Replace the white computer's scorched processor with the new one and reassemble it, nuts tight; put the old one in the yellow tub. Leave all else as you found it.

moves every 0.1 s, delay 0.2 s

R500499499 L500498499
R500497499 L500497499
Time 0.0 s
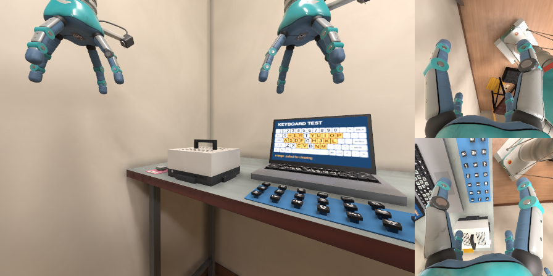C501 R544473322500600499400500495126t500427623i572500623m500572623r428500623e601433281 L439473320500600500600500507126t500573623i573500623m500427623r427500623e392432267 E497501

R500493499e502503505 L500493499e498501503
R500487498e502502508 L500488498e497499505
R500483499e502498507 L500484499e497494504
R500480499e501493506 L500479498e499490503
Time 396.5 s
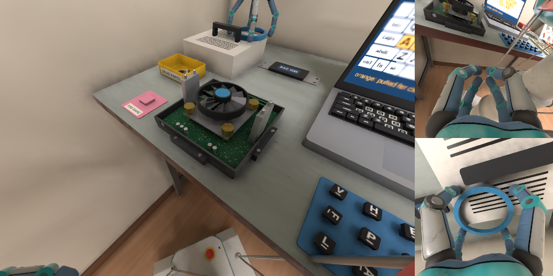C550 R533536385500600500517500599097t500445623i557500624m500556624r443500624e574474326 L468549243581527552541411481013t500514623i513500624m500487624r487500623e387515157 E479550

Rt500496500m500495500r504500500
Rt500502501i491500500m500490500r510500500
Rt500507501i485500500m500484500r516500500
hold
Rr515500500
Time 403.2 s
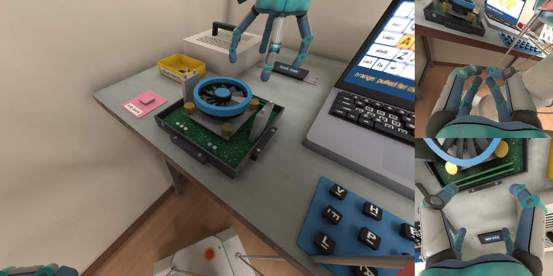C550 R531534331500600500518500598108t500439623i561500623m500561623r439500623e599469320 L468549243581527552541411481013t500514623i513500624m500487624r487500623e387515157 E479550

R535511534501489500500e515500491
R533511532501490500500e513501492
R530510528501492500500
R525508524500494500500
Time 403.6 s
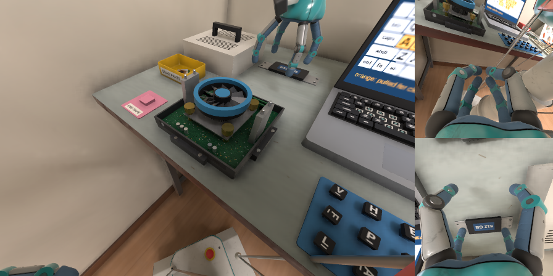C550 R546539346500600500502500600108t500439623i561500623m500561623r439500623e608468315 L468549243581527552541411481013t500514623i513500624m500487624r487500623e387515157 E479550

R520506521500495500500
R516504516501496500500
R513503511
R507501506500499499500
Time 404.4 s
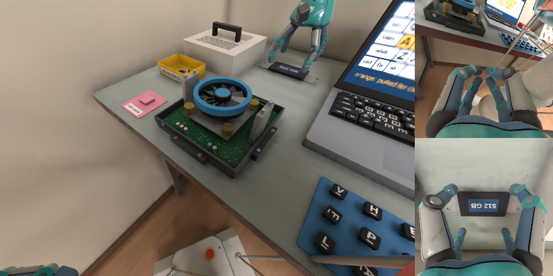C550 R560544358500600500491500600108t500439623i561500623m500561623r439500623e611469313 L468549243581527552541411481013t500514623i513500624m500487624r487500623e387515157 E479550

R500503499m500495500r505500500
R500509499500501500500i495500500r505500500
R500512500t500501500
R499513500t500504501i492500501m500492501r508500501
R499511499t500498500i499500500m500499500r501500500
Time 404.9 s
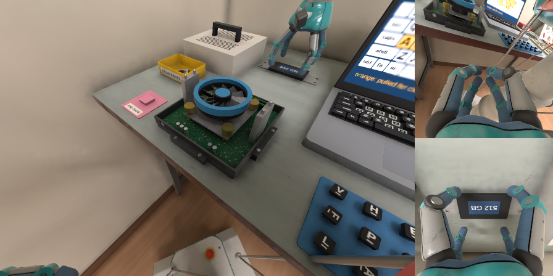C550 R560547358500600500492500600098t500445623i556500623m500556623r444500623e611470313 L468549243581527552541411481013t500514623i513500624m500487624r487500623e387515157 E479550

R500507499t500502500i494500500m500493500r507500500
Rt500499499i502500499m500502499r498500499
R500500500
Rt500499500r496500500
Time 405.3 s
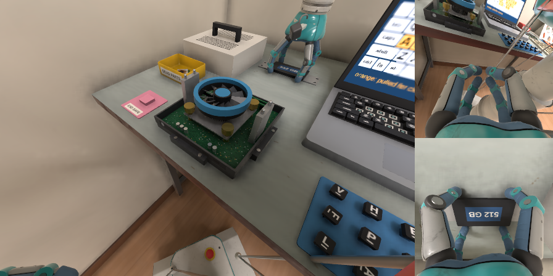C550 R559551358500600500492500600092t500446623i552500623m500551623r448500623e610473314 L468549243581527552541411481013t500514623i513500624m500487624r487500623e387515157 E479550

Ri502500500m500502500r498500500
Rt500506500i495500500m500495500r505500500
Rt500514500i487500500m500487500r512500500
Rr512500500
R500499499t500500501i498500500m500494500r507500500
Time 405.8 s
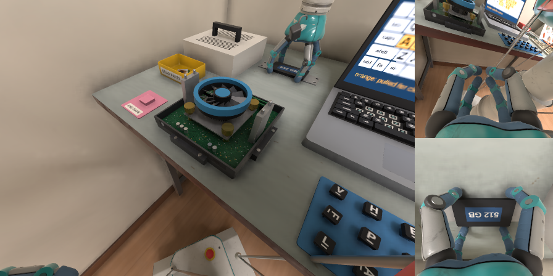C550 R559551358500600500492500600090t500448623i552500623m500552623r448500623e610473314 L468549243581527552541411481013t500514623i513500624m500487624r487500623e387515157 E479550

Rt500501500i492500500m500491500r509500500
Rt500509499i481500498m500481498r519500498
R500498499t500516498i473500495m500474495r526500496
R500493500t500515498
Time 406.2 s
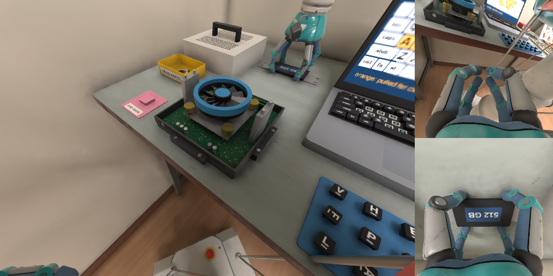C550 R560551358501600500492500600079t500453624i546500623m500546623r453500623e610473314 L468549243581527552541411481013t500514623i513500624m500487624r487500623e387515157 E479550

R500487500r523500496
R498479498
R496474494
R489472488
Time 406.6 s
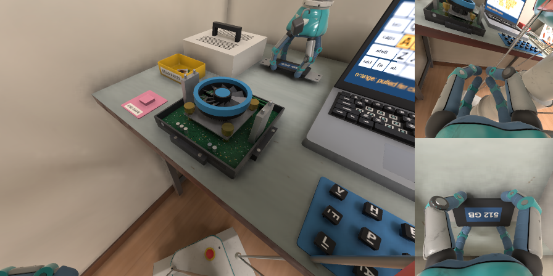C550 R559548358500600500492500600076t500455623i545500623m500545623r455500623e611472313 L468549243581527552541411481013t500514623i513500624m500487624r487500623e387515157 E479550

R482472482
R475476475e496490503
R469481469e493491505
R466485465
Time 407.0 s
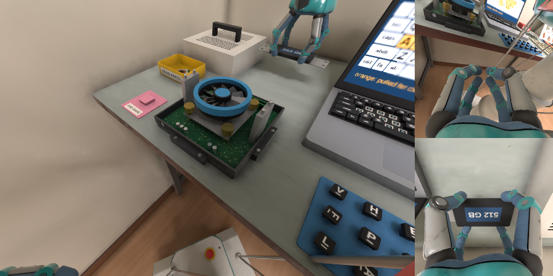C550 R553537352500600500492500600076t500455623i545500623m500545623r455500623e612467313 L468549243581527552541411481013t500514623i513500624m500487624r487500623e387515157 E479550

R465486465
R465485465
R465486464
R465486465
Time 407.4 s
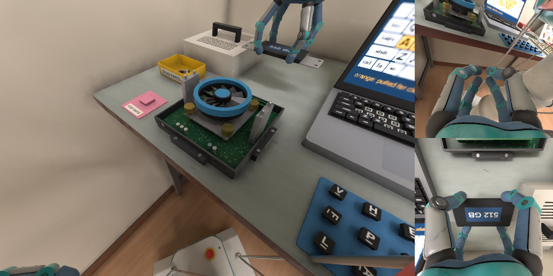C550 R538531337500600500492500600076t500455623i545500623m500545623r455500623e607465316 L468549243581527552541411481013t500514623i513500624m500487624r487500623e387515157 E479550

R465486465i475499495m501476495r522499496
R466486465i475499495m501476495r522499496
R467488467i475499495m502476495r522499496e464499511
R470492470i475499495m502476495r522499496e465499509
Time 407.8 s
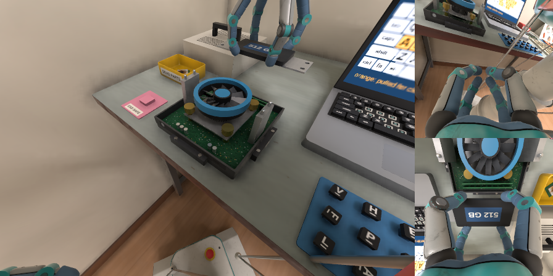C550 R522525322500600500492500600076t500455623i545500623m500545623r455500623e596466322 L468549243581527552541411481013t500514623i513500624m500487624r487500623e387515157 E479550

R474496473i475499495m502476495r522499496e468502507
R481504480i475499495m502476495r522499496e474506504
R486510486i475499495m502476495r522499496
R492511493500499501500i475499495m502476495r522499496
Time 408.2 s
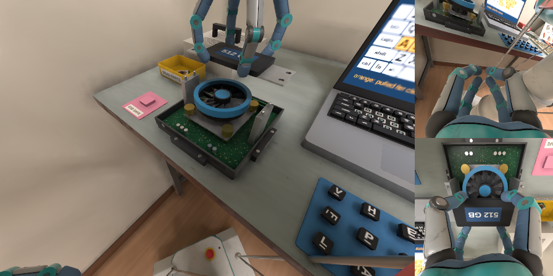C550 R510523310500600500492500600076t500455623i545500623m500545623r455500623e581466326 L468549243581527552541411481013t500514623i513500624m500487624r487500623e388515157 E479550

R498510497i475499495m502476495r522499496
R500505499i475499495m502476495r522499496
Ri475499495m502476495r522499496
R500499500i475499495m502476495r522499496
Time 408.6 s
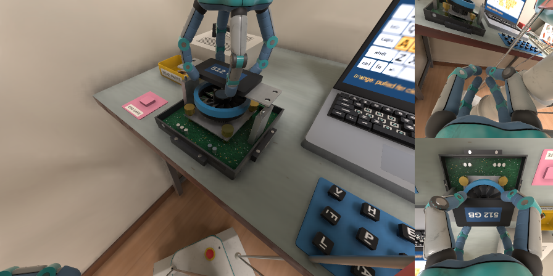C550 R507528307500600500491500600076t500455623i545500623m500545623r455500623e576470326 L468550243581527552541411481013t500514623i513500624m500487624r487500623e387515157 E479550

Ri475499495m503476495r522499496
R501499500i475498495m503476495r522498496
R501502499i475498495m503476495r522498496
R500506499i475498495m503476495r522498496
R500508499i475498495m503476495r522498496
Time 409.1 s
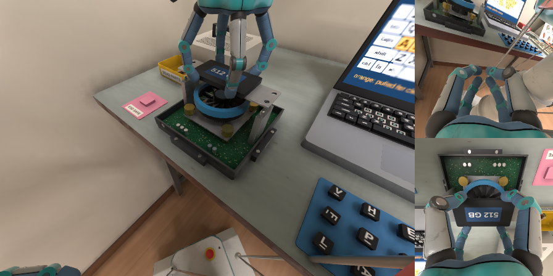C550 R507529307500600500491500600076t500455623i545500623m500545623r455500623e576470326 L468550243581527552541411481013t500514623i513500624m500487624r487500623e387515157 E479550

R500508500i475498495m503476495r522498496
R500507499i475498495m503476495r522498496
R500506499i475498495m503476495r522498496
R500503500i475498495m503476495r522498496
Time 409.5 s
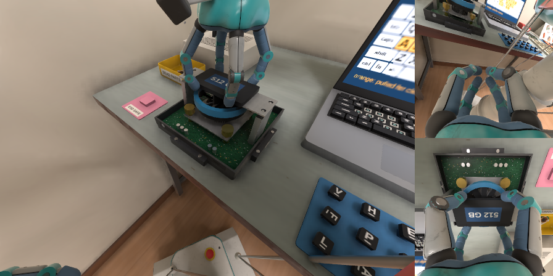C550 R507533307500600500491500600076t500455623i545500623m500545623r455500623e576473326 L468550243581527552541411481013t500514623i513500624m500487624r487500623e387515157 E479550

Ri475498495m503476495r522498496
Ri475498495m504476495r522498496
Ri475498495m504476495r522498496
Rt500511499i481498497m503482497r517498498
Rt500504500i493499500m501494500r506499500
R500499499t500499500i501500500m500501500r499500500
Rt500498500i502500500m500502500r498500500
Rt500497500i503500500m500503500r497500500
Rt500496500i504500500m500504500r496500500
Rt500494500i506500500m500506500r494500500
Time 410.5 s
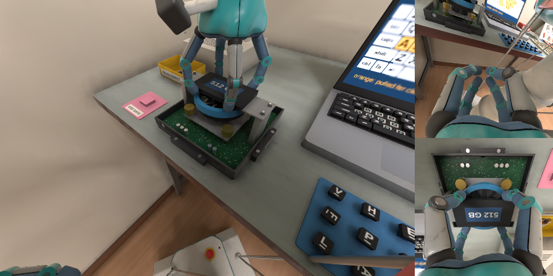C550 R507534307500600500491500600083t500451623i549500623m500548623r452500623e576474326 L468550243581527552541411481013t500514623i513500624m500487624r487500623e387515157 E479550

R500497500t500496500i504500500
R500495500m500502500r498500500
R501490501
R501486503
R502484511
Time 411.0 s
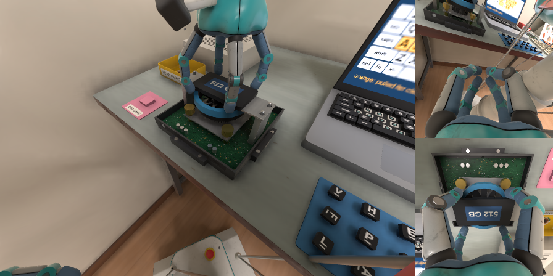C550 R507533307500600500491500600092t500447623i553500624m500553623r447500623e576473326 L468550243581527552541411481013t500514623i513500624m500487624r487500623e387515157 E479550

R502485521
R503488532
R504491540
R505494546
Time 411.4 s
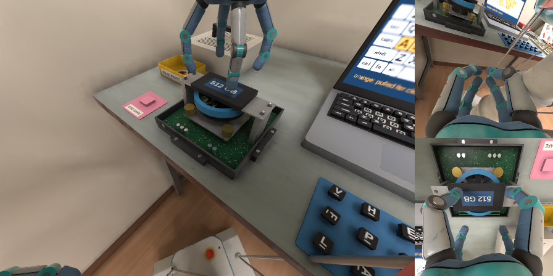C550 R507527314500600500491500600092t500447623i553500624m500553623r447500623e578470326 L468550243581527552541411481013t500514623i513500624m500487624r487500623e387515157 E479550

R506496550500501500500
R506497553
R506497554
R505497553
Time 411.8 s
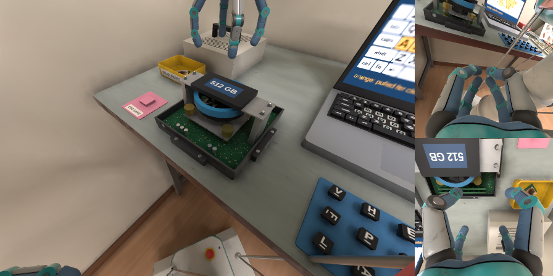C550 R510525335500600500492500600092t500447623i553500624m500553623r447500623e581468326 L468550243581527552541411481013t500514623i513500624m500487624r487500623e387515157 E479550

R506497553
R505497550
R505496546
R504497539
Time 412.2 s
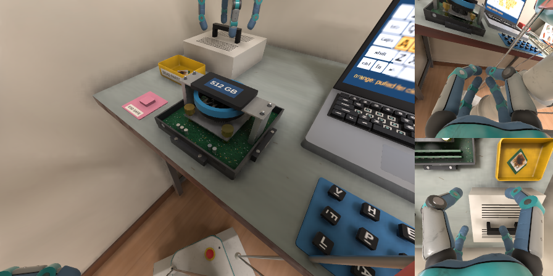C550 R513524359500600499492501600092t500447623i553500624m500553623r447500623e578468326 L468550243581527552541411481013t500514623i513500624m500487624r487500623e387515157 E479550

R504497533
R503497526
R502498519
R502499510
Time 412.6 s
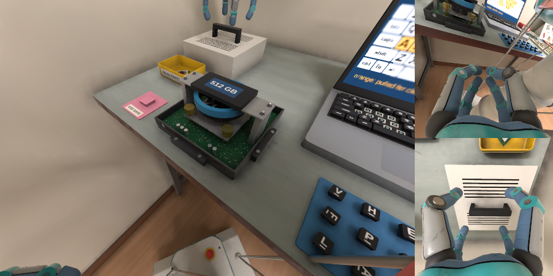C550 R514524375500600499492501600092t500447623i553500624m500553623r447500623e569468327 L468550243581527552541411481013t500514623i513500624m500487624r487500623e387515157 E479550

hold
hold
hold
R500500500t500510500i493500500m500492500r508500500
R500502500t500514500i489500500m500489500r511500500
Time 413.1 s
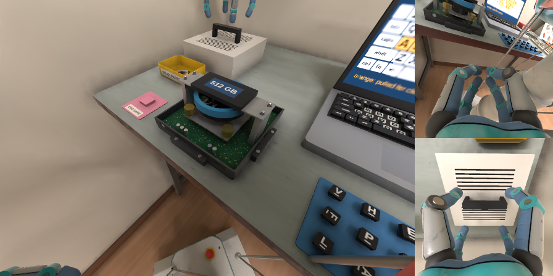C550 R515524379500600500492500600092t500447623i553500624m500553623r447500623e565468327 L468550243581527552541411481013t500514623i513500624m500487624r487500623e387515157 E479550

R499504499i489500500m500489500r511500500
R499504499i488500500m500488500r512500500
R500505500t500508500i488500500m500488500r512500500
R500506500500501500500t500512500i488500500m500488500r512500500
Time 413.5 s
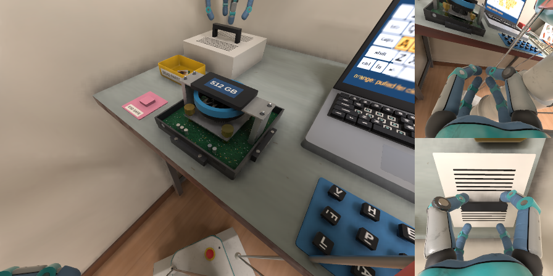C550 R515525379500600500492500600069t500460624i543500624m500543623r457500623e564468327 L468550243581527552541411481013t500514623i513500624m500487624r487500623e387515157 E479550

R500506499t500507500i494500500m500494500r505500500
R500505499t500506498i490500497m500491497r509500497
R500504499t500504500i496500500m500496500r504500500
R500503500t500505498i493500498m500494498r506500498e500498500
